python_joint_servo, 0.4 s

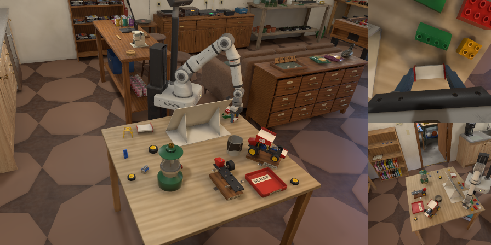R joints 2 39 124 0 16 -161, 483 -12 21, 0 0 -100, 35 94 0, 65. Torso joints 533. Base. Camera 664 -1895 1148, -25 81 -54, 95 32 5
arm.servo_j([0.030, 0.686, 2.171, 0.004, 0.283, -2.813])
arm.gripper.move(0.065)
torso.move(0.533)
base.move(0.000, 0.000, 0.000)

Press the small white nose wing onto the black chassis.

arm.servo_j([0.041, 0.554, 2.178, -0.003, 0.423, -2.626])
arm.gripper.move(0.055)
